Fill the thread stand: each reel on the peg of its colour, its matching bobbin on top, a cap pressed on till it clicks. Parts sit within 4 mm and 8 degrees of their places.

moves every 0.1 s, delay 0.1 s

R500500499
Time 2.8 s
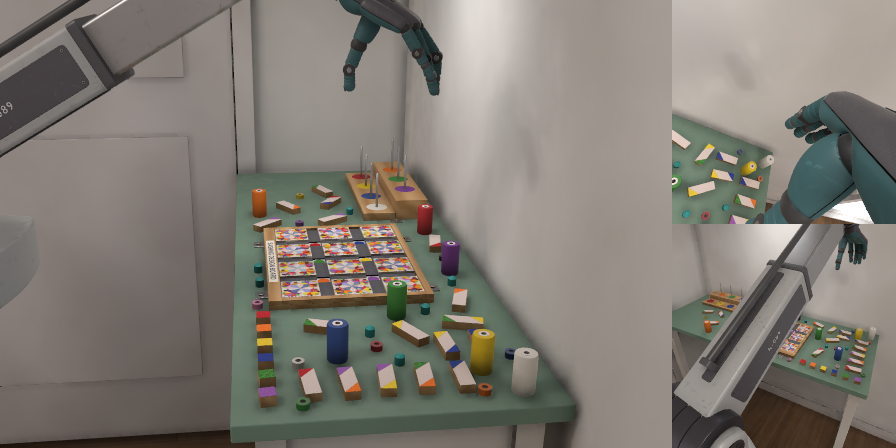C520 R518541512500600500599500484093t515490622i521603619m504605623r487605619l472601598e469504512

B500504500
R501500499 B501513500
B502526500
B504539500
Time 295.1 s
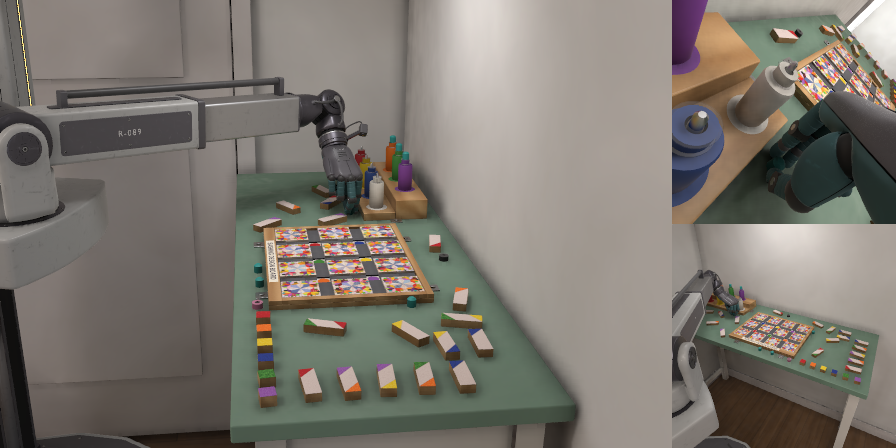C520 R507633657500600500535500406009t515536621i523560622m506559622r492530574l482531566e475583665

Rr500499496l501500496
Rt500504499r500499496
Rr500499496
hold
R501495499
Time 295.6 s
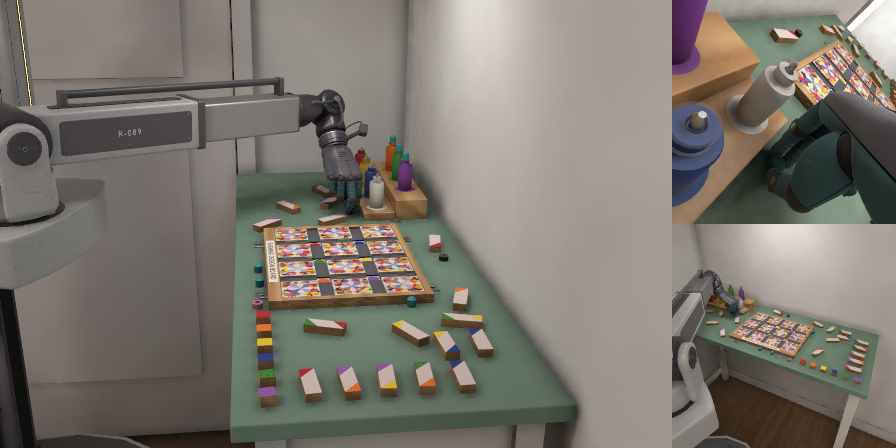C520 R507633657500600500535500406009t515535621i523560622m506558622r492529569l483531561e475583665

R501487499r500500497l501500500
R501475499500499500500
R502463499500497500500
R504456499500494500500
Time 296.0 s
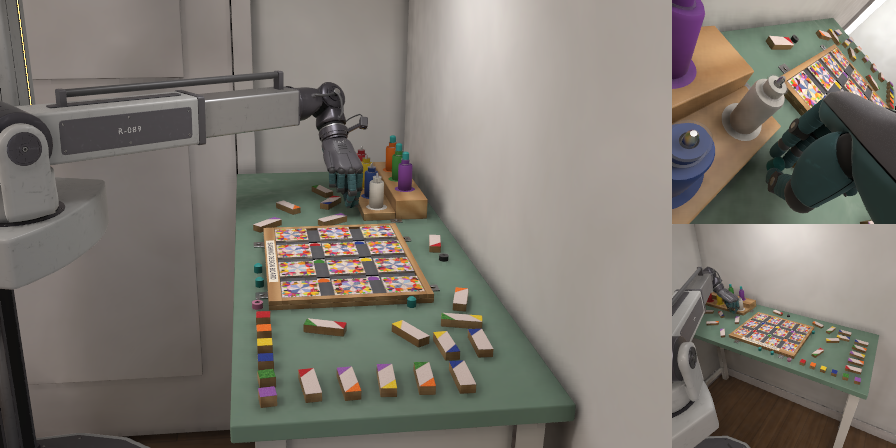C520 R507625657500600500536500407009t515535621i523560622m506558622r492529568l483531560e474573665

R507456499500488500500
R510463498500484500500
R511474498500483500500
R511484499500482500500
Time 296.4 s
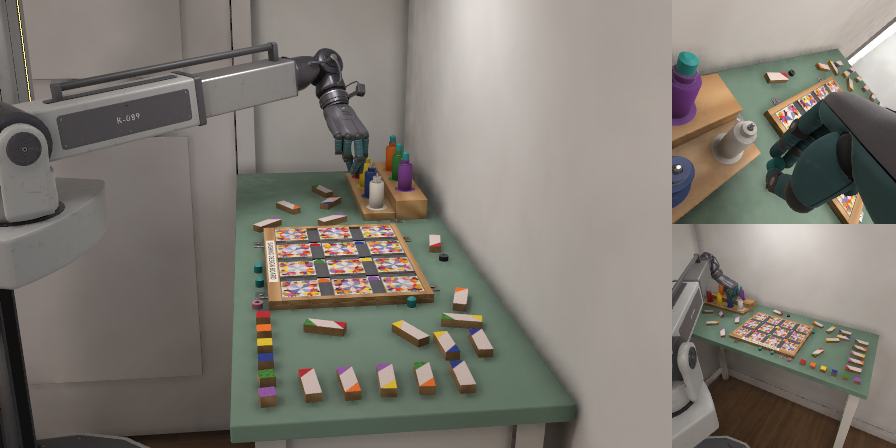C520 R510608657500600500553500415009t515535621i523560622m506558622r492529568l483531560e473560661

R510490499500481500500
R510494498500481500500
R511497498500482500500
R511499498500482500500
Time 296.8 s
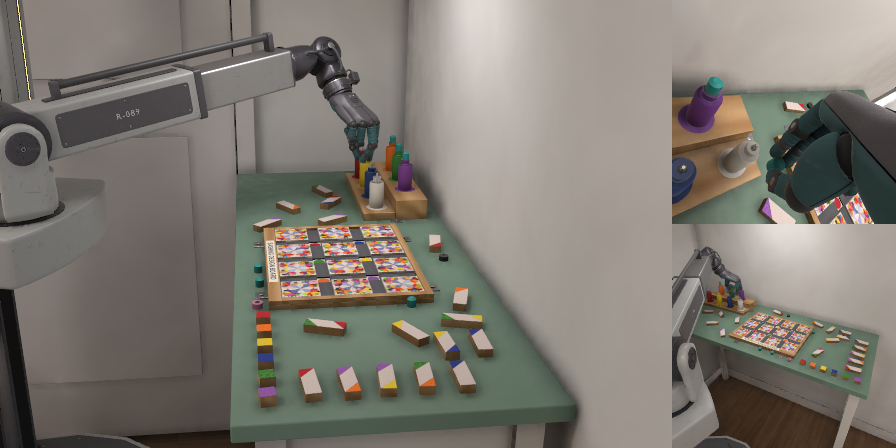C520 R514604657500600500573500432009t515535621i523560622m506558622r492529568l483531560e472557657

R511500498501481500500
R510500498501482499500
R510501498501482499500
R509504498500484500500
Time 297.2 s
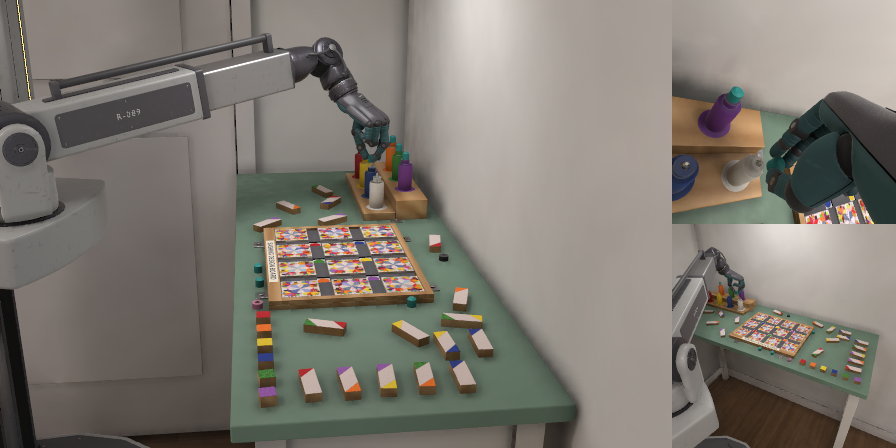C520 R519603656500600500589500455009t515535621i523560622m506558622r492529568l483531560e473557651

R508507498500488500500
R505506499501493500500
R502503499501497500500
hold
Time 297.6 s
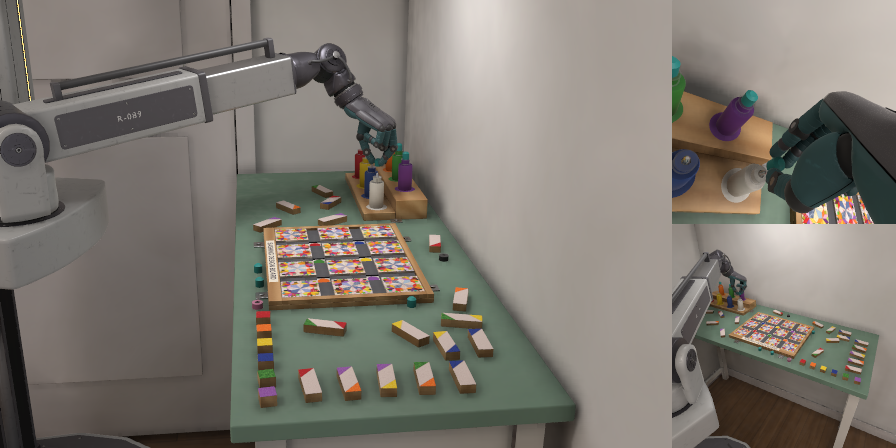C520 R522606656500600500596500473009t515535621i523560622m506558622r492529568l483531560e474559646

hold
hold
R500503499
R499506498
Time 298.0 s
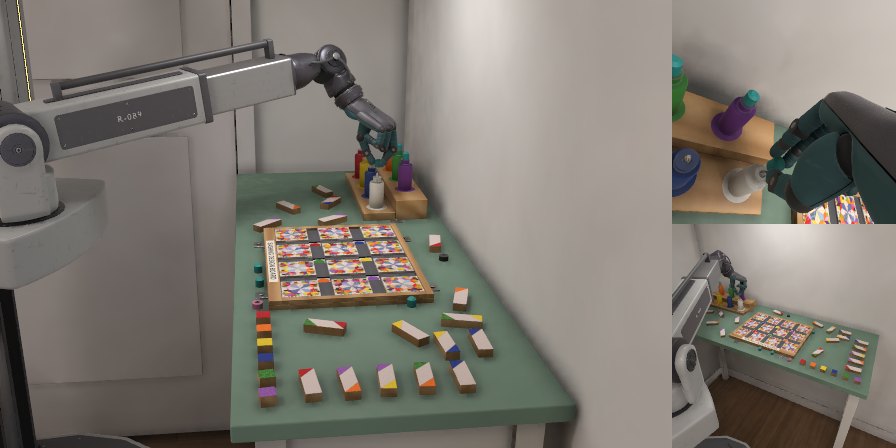C520 R522606656500600500596500473009t515535621i523560622m506558622r492529568l483531560e474559645

R499507498
R500507498
R501507499
R501507499
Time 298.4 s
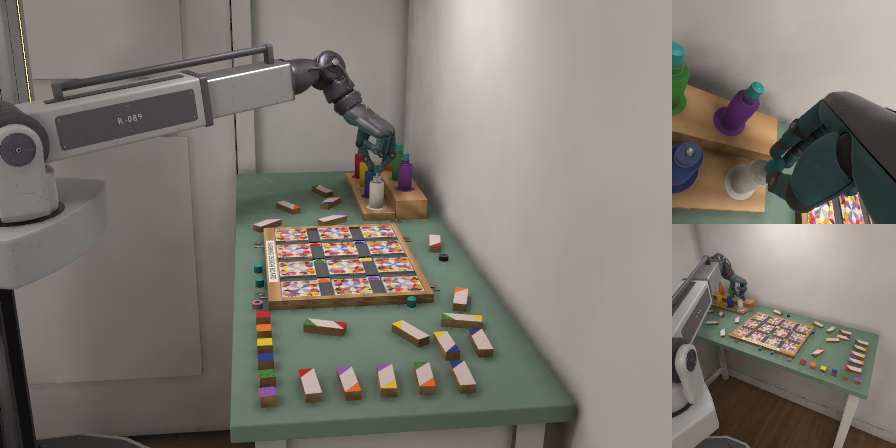C520 R522610656500600500596500473009t515535621i523560622m506558622r492529568l483531560e473563645

hold
R500501499
hold
hold
Rt499503499i500499500
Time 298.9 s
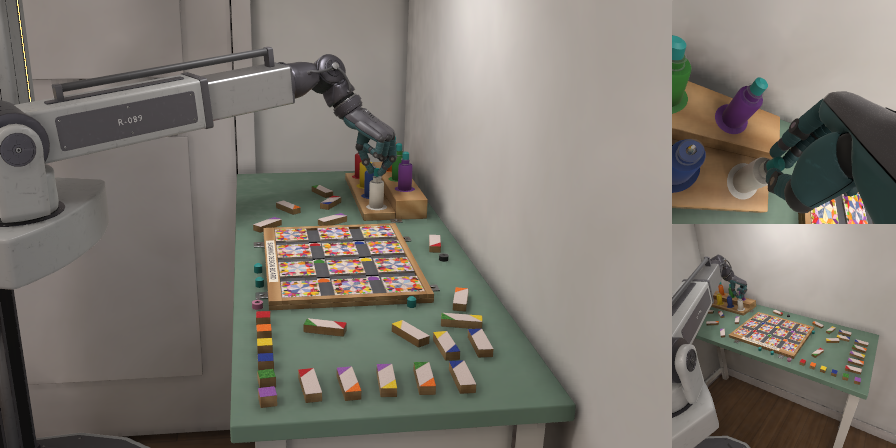C520 R522611656500600500596500473009t515535621i523560622m506558622r492529568l483531560e473564645

Rt500501500m500499500r500500499
Rt500499500i500501500m500501500r500499500l500499500
Rr499500500l499500500
Rt500499500i500501500m500501500r500500499l500501500
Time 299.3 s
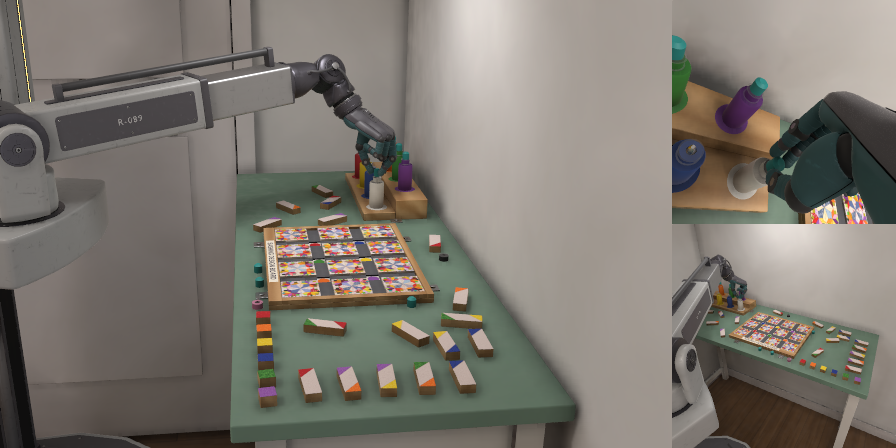C520 R522611656500600500596500473011t515534621i523561622m506559622r492528568l483530560e473564645

Rt500499500i500501500m500501500r500501500l500501500
Rt500497500i500503500m500503500l501500500
hold
Rt500497500i500503500m500505500r500500503l500500504
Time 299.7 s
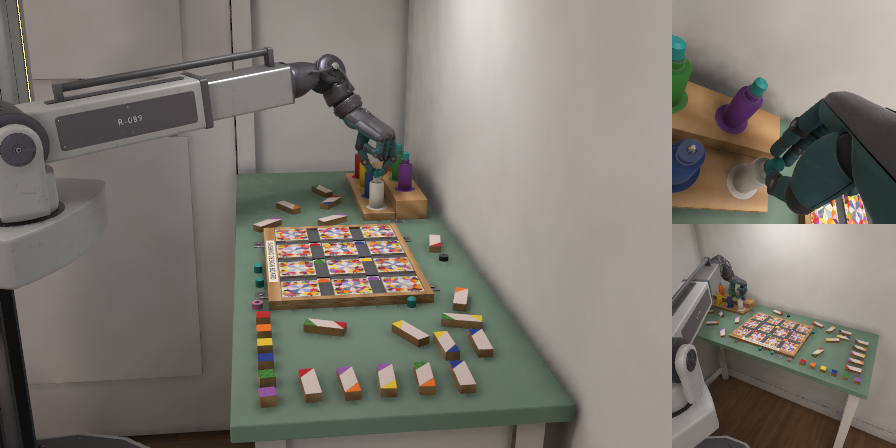C520 R522611656500600500596500473016t515532621i523563622m506562622r492529568l483531560e473564645

Rt500497500l500501505
Rr500500503l500500505
Ri500501501r499501503l500500503
Rt500499501r499501503l500500502
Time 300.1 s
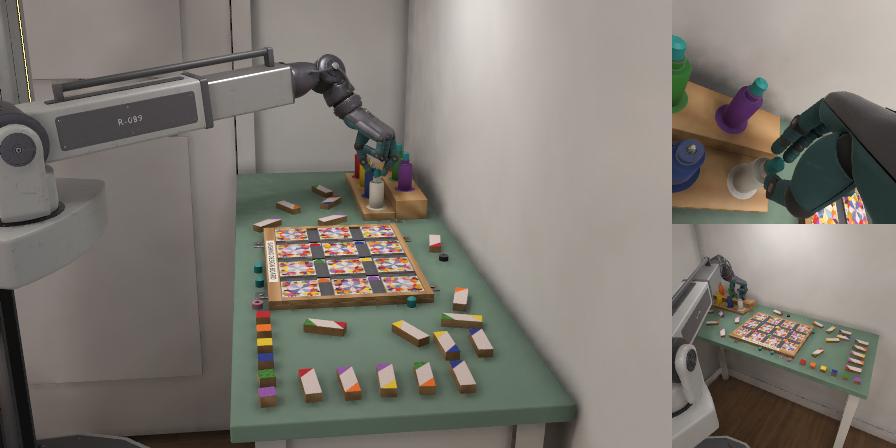C520 R522611656500600500596500473021t515530621i523565622m506565622r492529572l483531564e473564645

Rm500501500r499501503l500501502
Rr500501503l500501502
R501498499t500502500i500496499m500499500r500501504l500501506
R501490499t500505500i500493499m500496501r500501503l500501505
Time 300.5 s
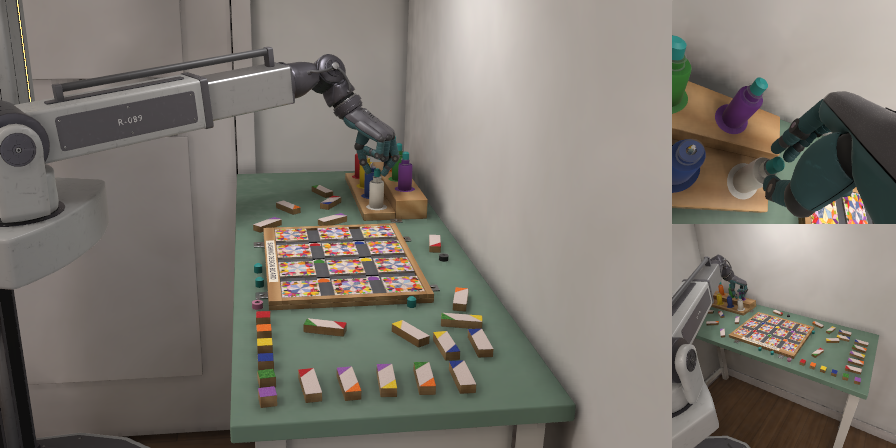C520 R522611656500600500596500473022t515529622i523565623m506566623r491530576l482532567e473563645

R500482500t500506500m500496500
R500483500t500505500m500495500
R500489499t500505500i500498500m500494500
R501495499t500504500i500497499
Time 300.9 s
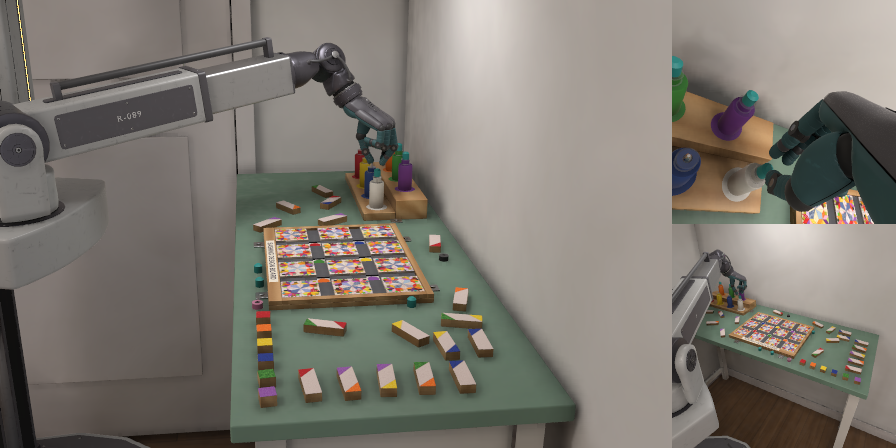C520 R521604656500600500596500473010t515535622i523559622m506560623r491531579l482532570e473558645

R501498499t500501499i501500500m500499500
Rt501510496i500495499m500496498r500500497l501500499
Rt500501500i500505501m500498500r500500499l500500501
Rt500501501i500501500l500500501
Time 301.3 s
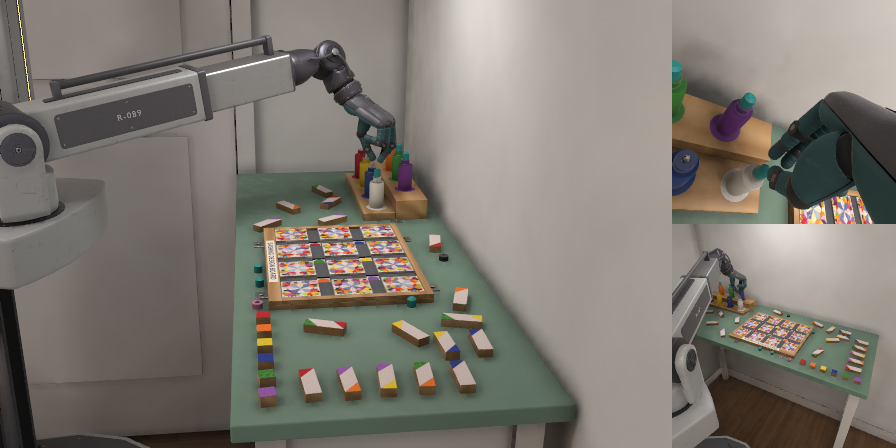C520 R522604656500600500596500473000t515542620i524556622m506556622r491531578l482532570e473557645

R500501499t500497501i500499500m500501500
R500508499t501509496i499491498m499496498r500499497l501500499
R501514500t500499500i500504501m500501500r500500499l500500501
R501514500t500498501i500503501m500500501
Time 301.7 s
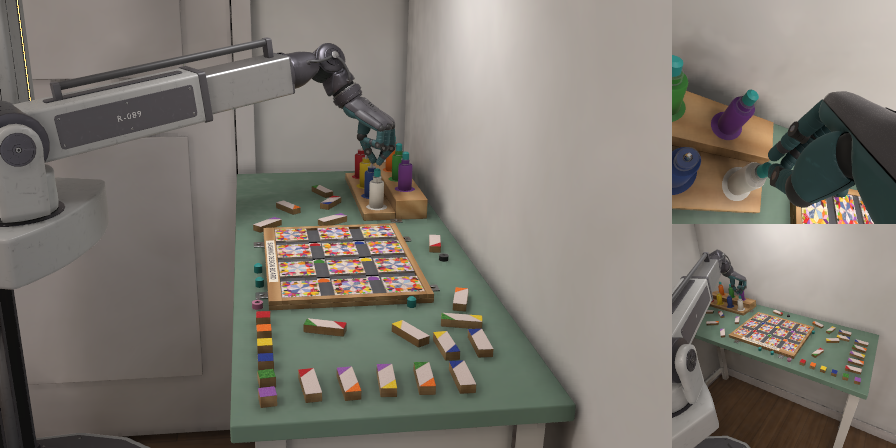C520 R521607656500600500596500473000t515543620i523554621m506554622r491531577l482532569e473560646

R500510499t500496502i500501500r500500501l500501501
R500508499t500498501i500498499
R500509499t500503499m500499499r500500499
R501511499t501506498i500499500m500497499r500499497l501500498
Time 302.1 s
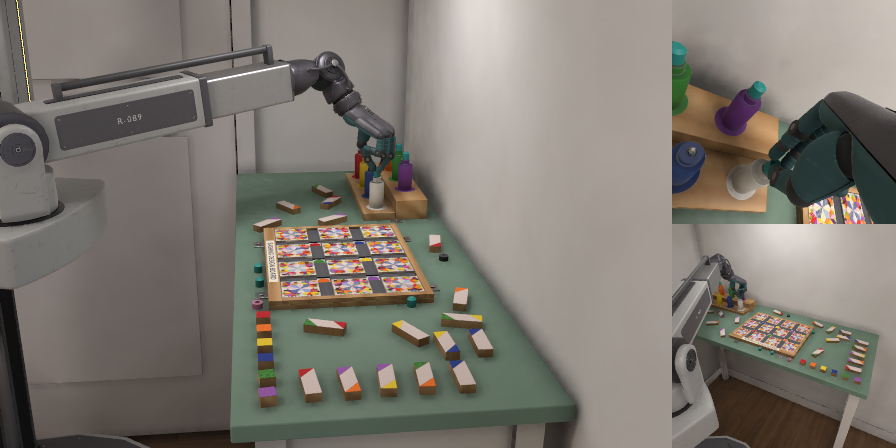C520 R521610656501600500596499473001t515540621i524557621m506556623r491531578l482533570e473563645

R501512500r500499496l501499497
R501513500i499498500m500497499r500499496
R501511500r500499497l501499498
R501504500r500500497
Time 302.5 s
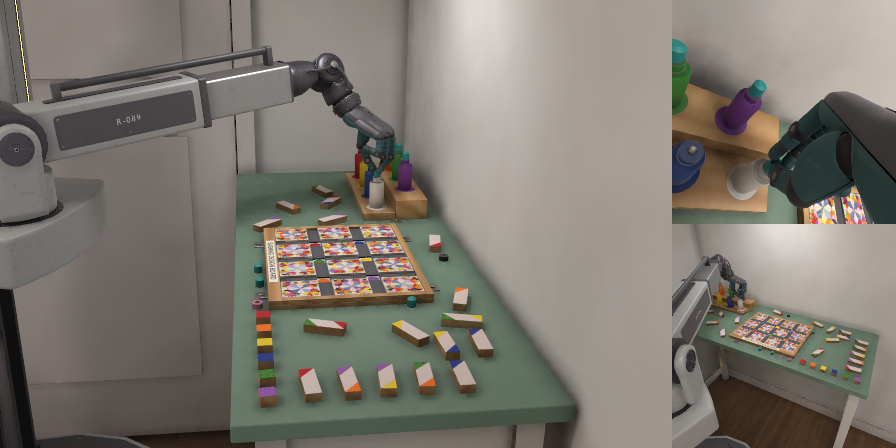C520 R521610656501600500596499473001t515541621i523557622m506556622r491530575l482532567e473563646

R501495500
R501486499r500500498l501500499
R500481498m500496499
R500486498t499495502i501501500m500502501r500501503l500501504
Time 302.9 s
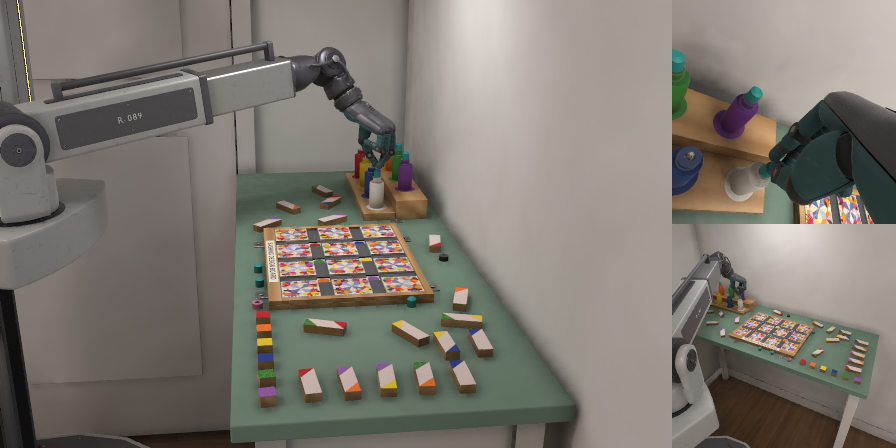C520 R522605656500600500596500473000t516544620i523556621m506554622r492530573l482531566e473558646

Rl500501505
hold
Rr500500502
R500499497t500498500i500502500m500502500
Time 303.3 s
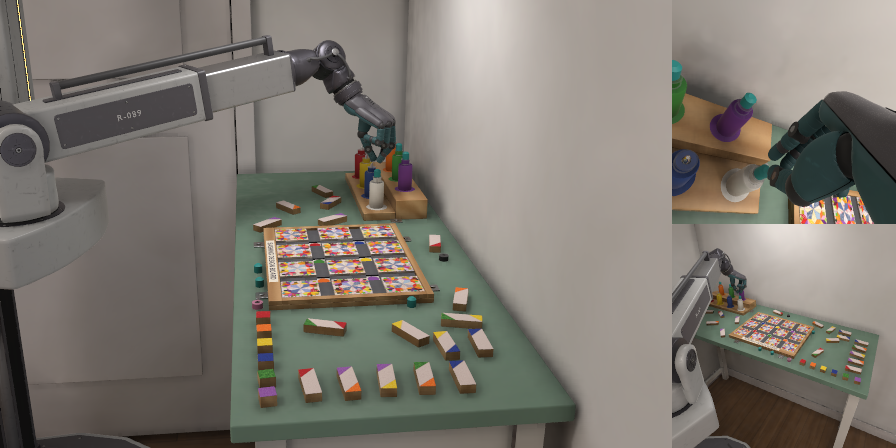C520 R522604656500600500596500473002t515539622i524556622m506556623r492531577l482532570e473558645

R501495489t500494500i500505501m500506500
R502493480500499500500t500491500i500508501m500509500
R503496467t500492500i500507501
R504501456500499500500
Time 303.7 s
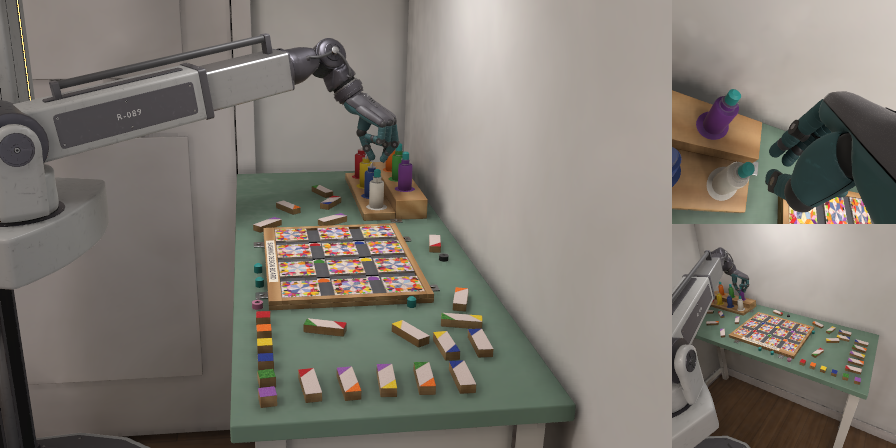C520 R522602648500600500597500474017t515532622i524563623m506564623r492531578l482532570e473556638

R505505451500499500500
R505508450500498500500i500501500
R504509450
R504509449500499500500
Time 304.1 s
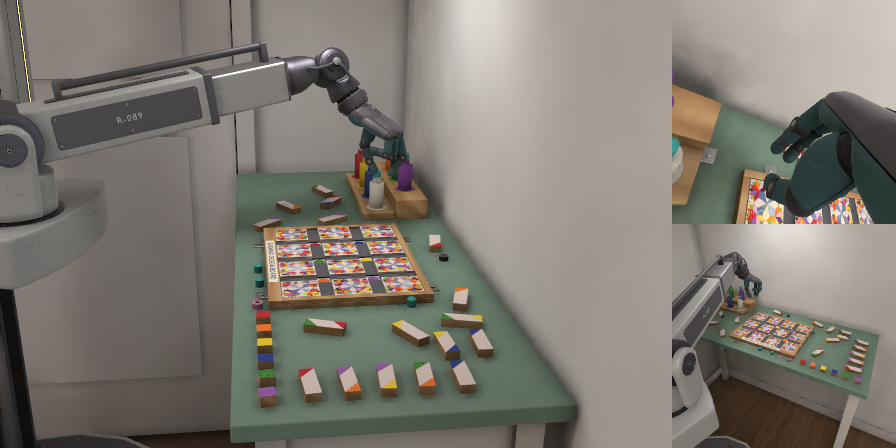C520 R524605629500600500597500476020t515530622i524565623m506565623r492531578l482532570e474558623

R504509451499499500500
R504509451499499500500
R504509450500498500500
R504509451
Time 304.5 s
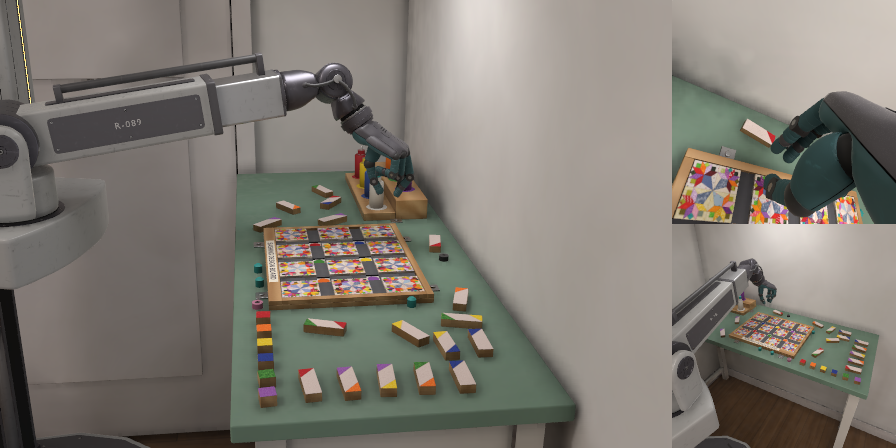C520 R526609605500600500598500479021t515530622i524565623m506565623r492531578l482532570e474562600

R504510451500499500500
R504509451
R504509450499499500500
R504510450499498500500
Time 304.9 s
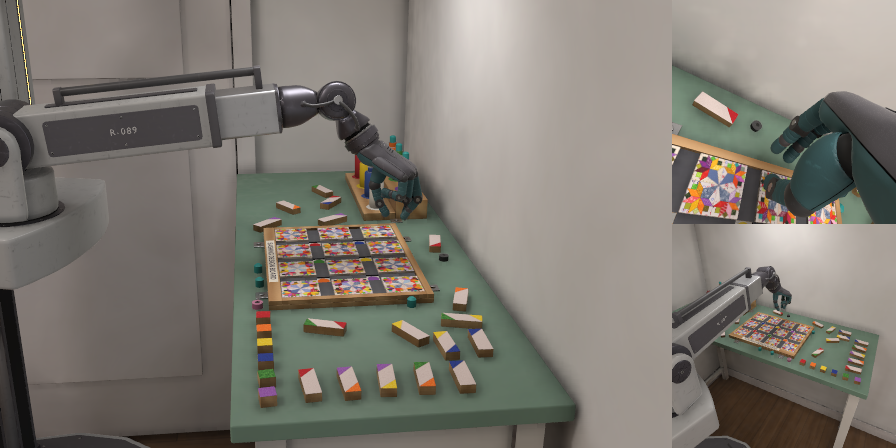C520 R527613583500600500598500480021t515530622i524565623m506565623r492531578l482532570e475566581

R504510450
R504509451500499500500
R504509451500499500500
R504510451500498500500
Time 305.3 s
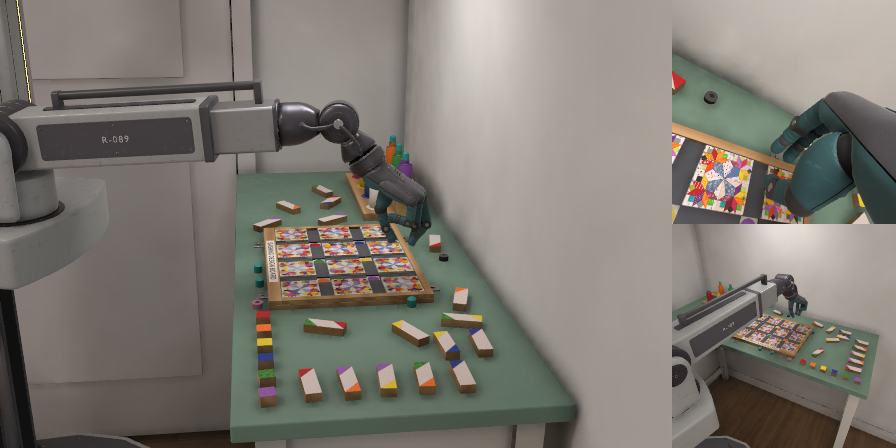C520 R529618561500600500599500483021t515530622i524565623m506565623r492531578l482532570e476569563

R504511453
R504512455499499500500
R503514465
R502514477
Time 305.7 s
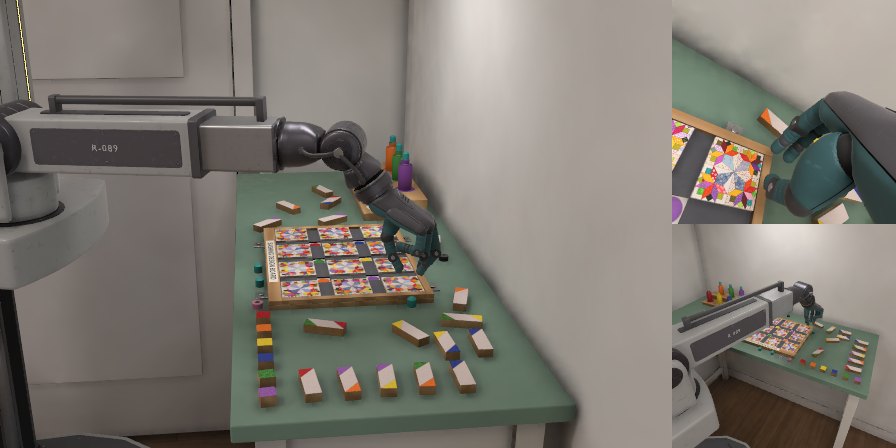C520 R531622544500600500599500485021t515530622i524565623m506565623r492531578l482532570e478572550

R501508488
R500502496500500500500
R500500499
hold
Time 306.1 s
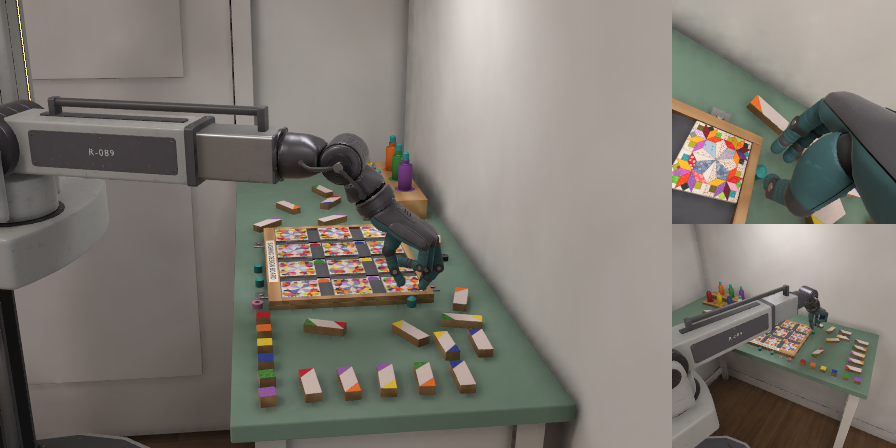C520 R531625539500600500599500485021t515530622i524565623m506565623r492531578l482532570e479576544

hold
hold
R500501500
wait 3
R500508499
R500516499
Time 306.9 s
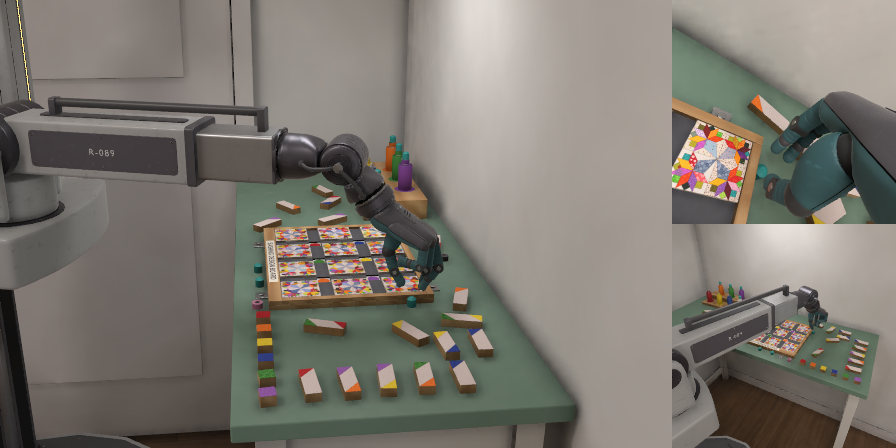C520 R531625539500600500599500485021t515530622i524565623m506565623r492531578l482532570e478576545

R500515499
R500510499
R500509499
R501508500
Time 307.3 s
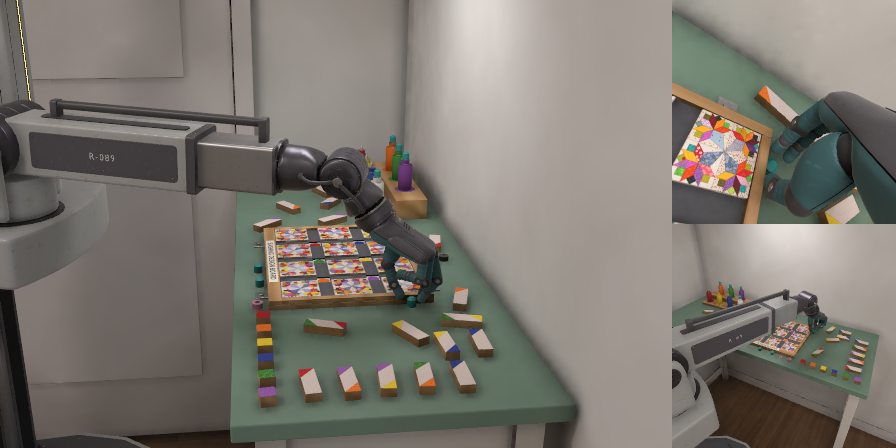C520 R531632539500600500599500485020t514530622i524565623m506565623r492531578l482532570e478581544

R501505500
hold
Rt502499500
Rt502499501
Rt502501500i500499500m500499500
Rt502504500i500496499m500495500
Rt501505500i500496500
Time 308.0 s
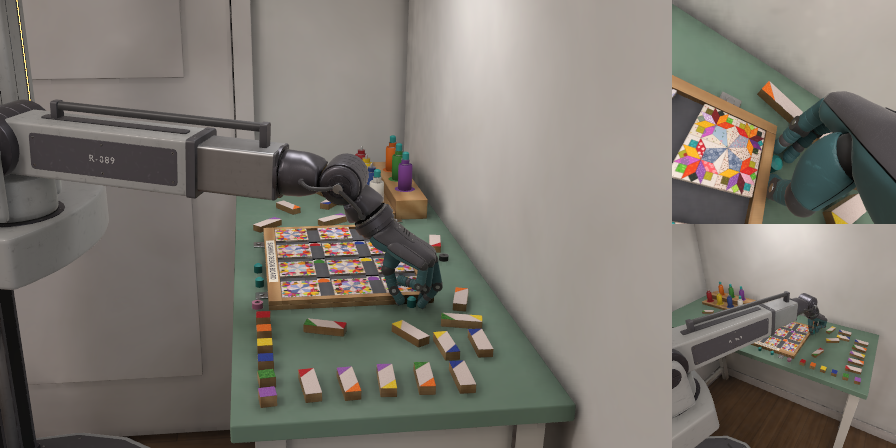C520 R531633539500600500599500485020t514531622i524565623m506565623r492531578l482532570e478582544

Ri500496500m500495500
Rt501504500
Rt501500500i499500500m500499500
Rt502505498i499497499m500497499r500500498l501500499
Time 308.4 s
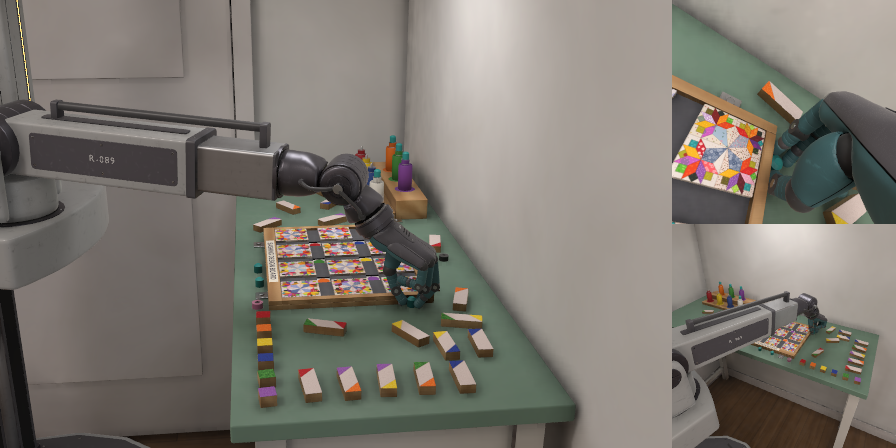C520 R531633539500600500599500485011t514535622i524563623m506559623r492531578l482532570e478582544

Rt502507498i500496499m500497499r500499496l501499497
Ri500496499l502499496
Rt501502500i500497500m500499500r500499496
Rr500499496l501500497
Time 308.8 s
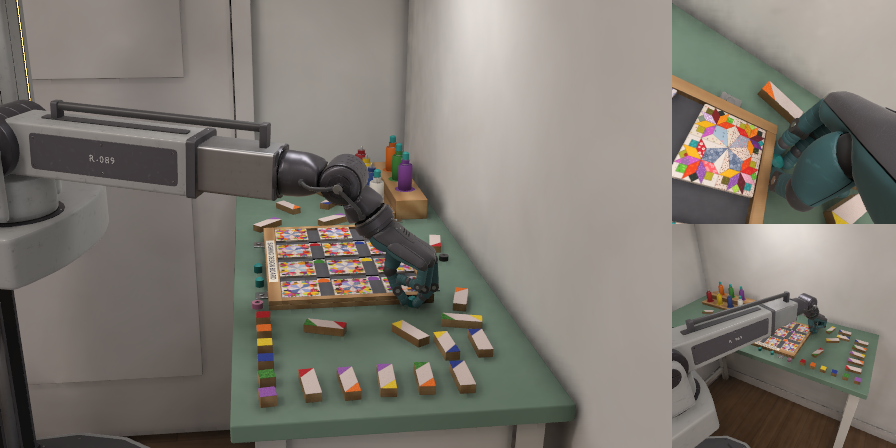C520 R531633539500600500599500485007t514537621i524562623m506557622r492530575l483531567e478582544

Rr500499496
Rt501502499i500496499r500499496
R500500499
R501500495
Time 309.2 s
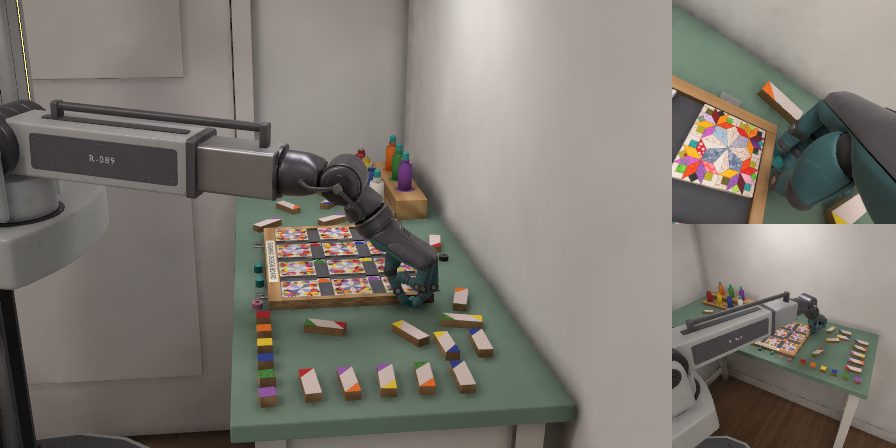C520 R531633539500600500599500485008t514537621i524562623m506557622r492530572l483531564e478582544

R501500492
R501500494
hold
Rt501504500m500499500l501500500
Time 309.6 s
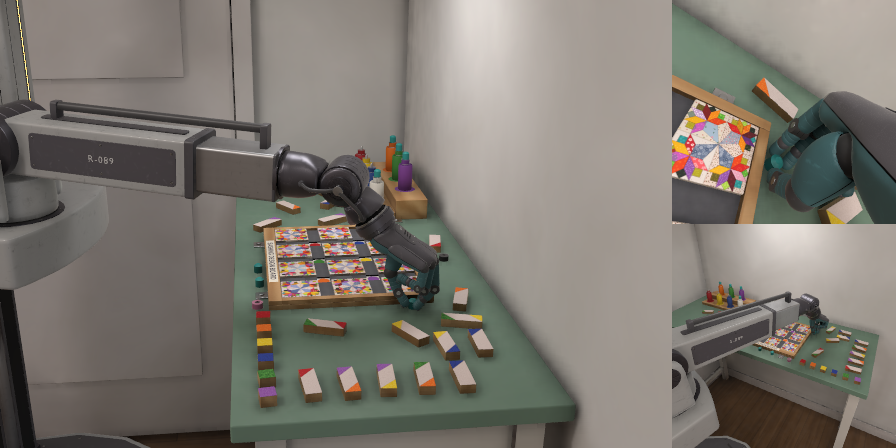C520 R531633537500600500599500485008t514536621i524561622m506557622r492529571l483531564e479582543

hold
Rt501503500i499498500
Rt500501499i500499500m500501500r500500499l500500501
Rt500499499i500500499r500500501
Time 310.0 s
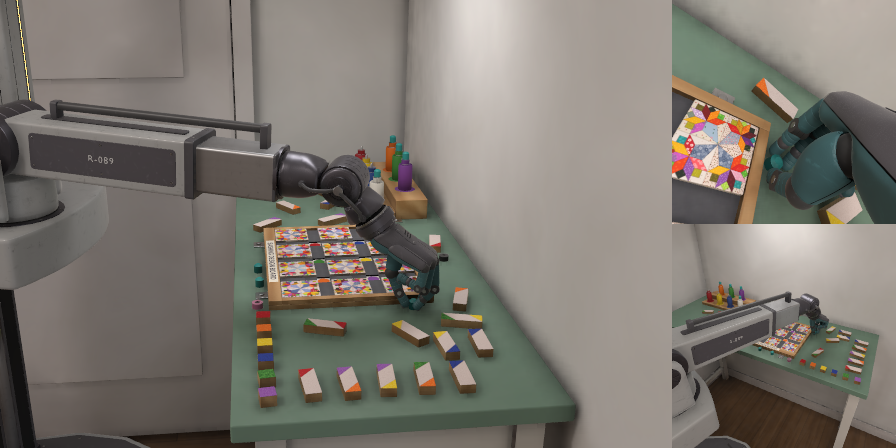C520 R531633537500600500599500485007t514537622i524562623m506556622r492529571l483531564e479582543

Ri500500499
Rt500498500i500501500m500502500
Ri500502500m500502500r500500499
Rt500497500i500503500m500504500r500500499
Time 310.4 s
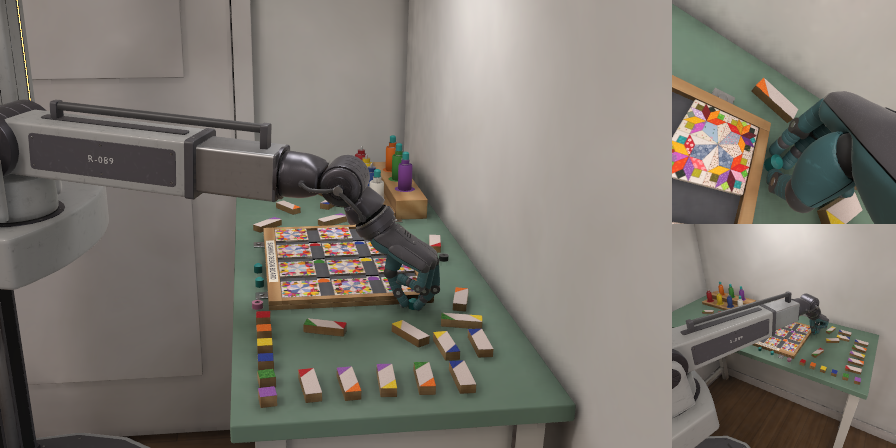C520 R531633537500600500599500485010t514535621i524563623m506558622r492529572l482530564e479582543

Rt500495500i500504500m500506500r500501501l500501502
Rt501495500m500506500r499501503
Rm500505500l500502504
Ri499500500r499501503l500501502
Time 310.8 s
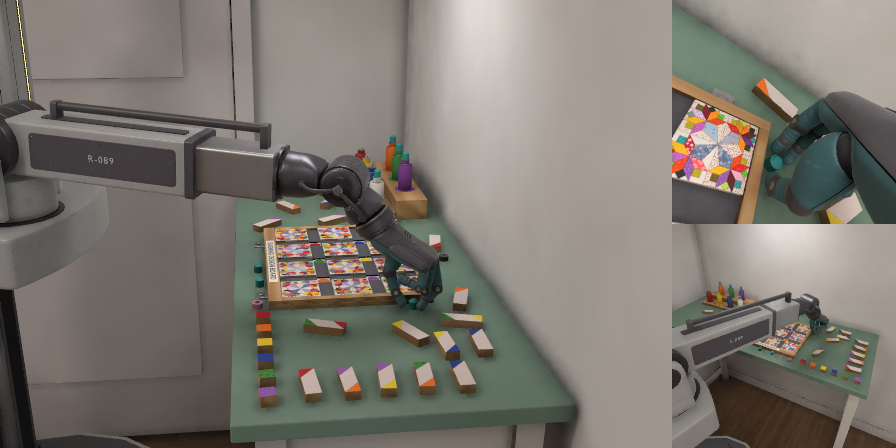C520 R531633537500600500599500485019t514531621i524566623m506563622r492530573l482531565e479582543

Rr500501503l500501502
Rl500501502
hold
Rr500500501l500500503
hold
R501500502l500500501
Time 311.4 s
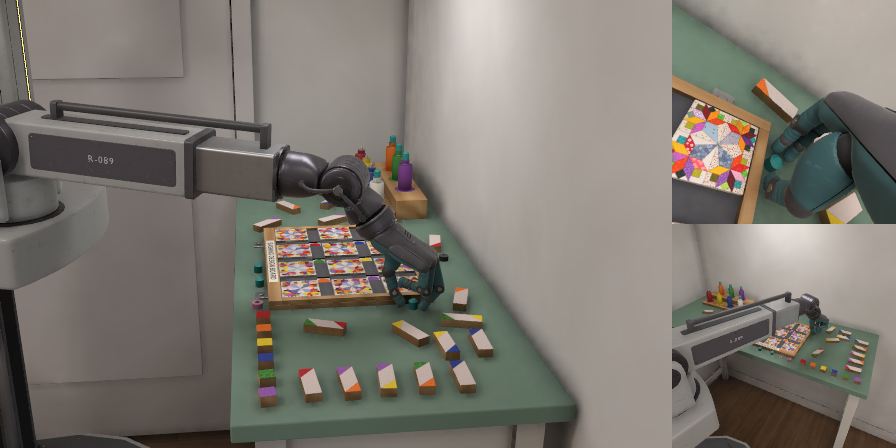C520 R531633537500600500599500485022t515529621i523566623m506566622r492531578l482532570e479582543

R502500504m500500501l500500501
hold
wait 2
Rt500502501i500499501m500496500
Rt500504501i500497501m500494500
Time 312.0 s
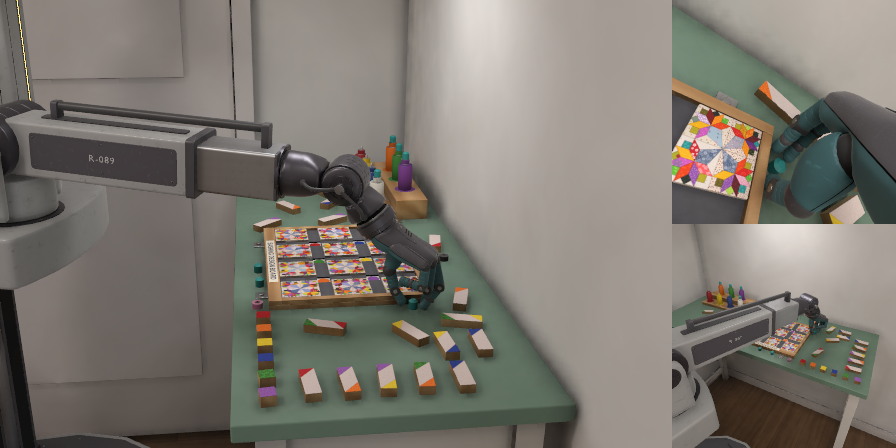C520 R532633538500600500599500485022t515529621i523566623m506566623r492531578l482532571e479582544

Rt500504500i500496500
Rt500505500i500493499m500496500
Rt500504498i500496499m500498499r500500499l501500499
Rt500501500i500498500m500499500l501500500
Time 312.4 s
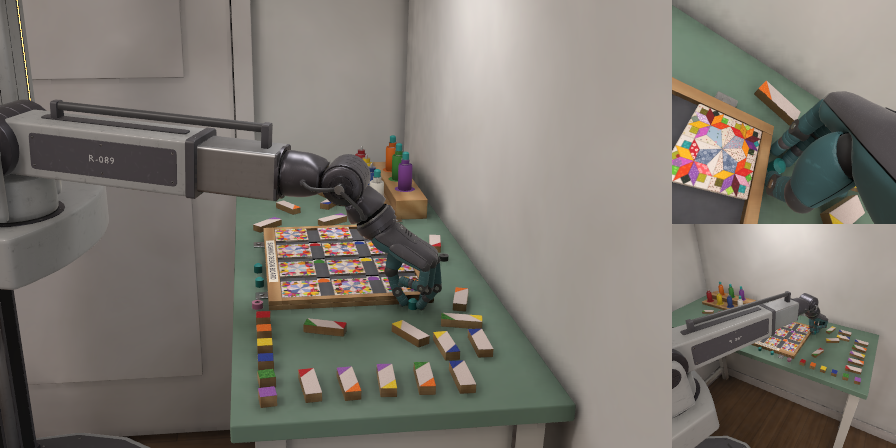C520 R532633538500600500599500485012t515534622i523561623m506560623r492531578l482532571e479582544

Rt500501499m500498499
Rt500503499i500498500m500496499r500499497l501500499
Rr500499496l501499497
Rl501499496
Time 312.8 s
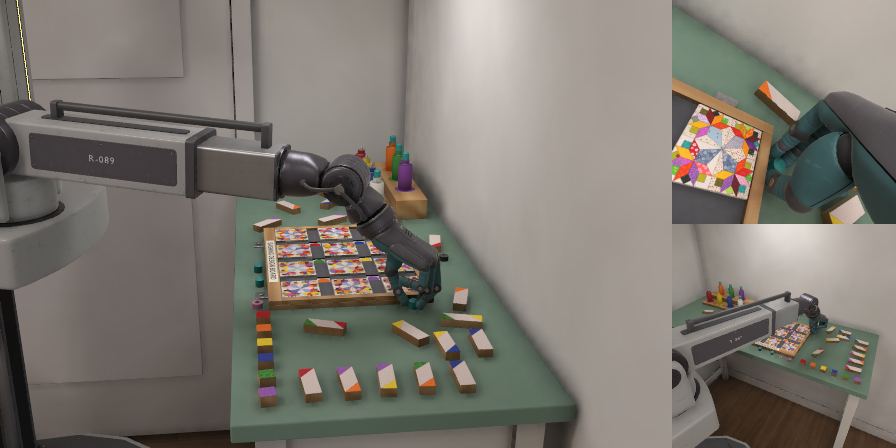C520 R532633538500600500599500485010t515535621i523560622m506559623r492531577l482532569e479582544

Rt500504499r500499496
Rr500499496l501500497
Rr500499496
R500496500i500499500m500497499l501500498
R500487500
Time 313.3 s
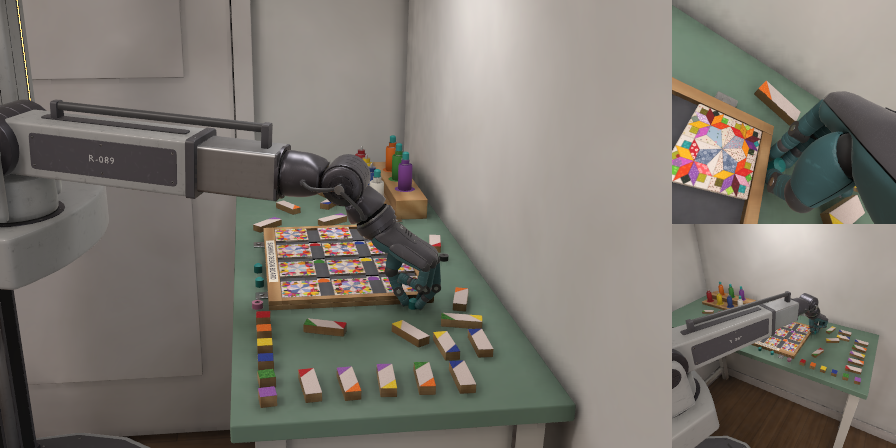C520 R532633538500600500599500485009t515535621i523559622m506559623r492530572l483531564e479582544

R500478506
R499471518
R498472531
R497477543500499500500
